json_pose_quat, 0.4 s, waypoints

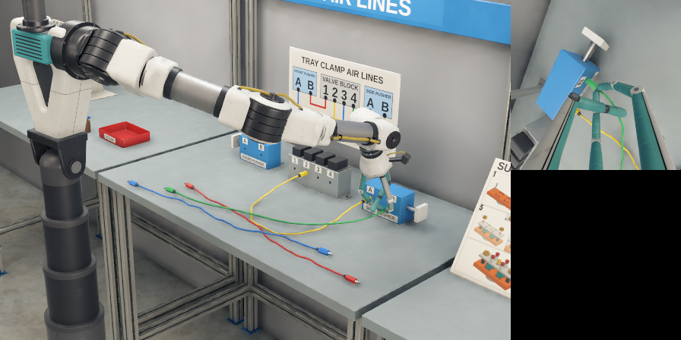R 635 -593 54, 40 -2 -92, -92 4 -40, 36, tips 0 53 154, 7 6 198, -9 6 198. Base. Camera -1098 -1632 980, 70 61 -38, 66 -75 0
{"arm": {"position": [0.635, -0.593, 0.054], "rotation": [0.140, -0.678, 0.707, -0.146], "gripper": 0.036, "thumb": [0.000, 0.053, 0.154], "index": [0.007, 0.006, 0.198], "middle": [-0.009, 0.006, 0.198]}, "base": [0.000, 0.000, 0.000]}

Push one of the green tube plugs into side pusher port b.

{"arm": {"position": [0.634, -0.593, 0.054], "rotation": [0.141, -0.678, 0.707, -0.146], "gripper": 0.045, "index": [0.015, 0.011, 0.197], "middle": [-0.016, 0.010, 0.198]}}
